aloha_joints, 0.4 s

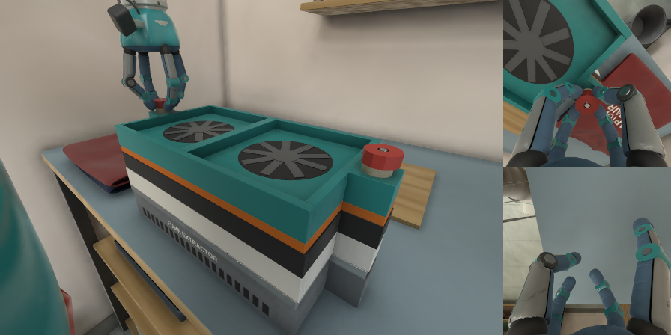R joints 87 44 -59 110 98 -101 121, 398 -115 229, 0 0 -100, 80 -61 0, 20, tips 0 -20 123, 75 0 122, 0 14 124, -32 0 123. L joints 27 116 -34 128 -72 70 -146, 299 455 167, 0 -1 -100, -100 -8 0, 22, tips 0 18 122, 17 0 123, 0 -18 122, -18 0 122. Torso joints 422. Base. Head 47 27. Camera 140 67 244, 61 65 -45, 73 -68 0
[0.476, 2.030, -0.588, 2.226, -1.260, 1.215, -2.557, 0.18, 0.000, 0.018, 0.122, 0.017, 0.000, 0.123, 0.000, -0.018, 0.122, -0.018, 0.000, 0.122, 1.513, 0.775, -1.030, 1.915, 1.702, -1.768, 2.115, 0.16, 0.000, -0.020, 0.123, 0.075, 0.000, 0.122, 0.000, 0.014, 0.124, -0.032, 0.000, 0.123, 0.422, 0.000, 0.000, 0.000, 0.820, 0.470]

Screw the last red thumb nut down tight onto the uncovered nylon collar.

[0.480, 2.040, -0.598, 2.226, -1.250, 1.202, -2.676, 0.06, 0.000, 0.003, 0.113, -0.008, 0.001, 0.108, 0.001, 0.004, 0.110, 0.006, 0.001, 0.109, 1.513, 0.775, -1.030, 1.916, 1.702, -1.767, 2.116, 0.16, 0.000, -0.020, 0.123, 0.075, 0.000, 0.122, 0.000, 0.014, 0.123, -0.032, 0.000, 0.123, 0.422, 0.000, 0.000, 0.001, 0.817, 0.471]
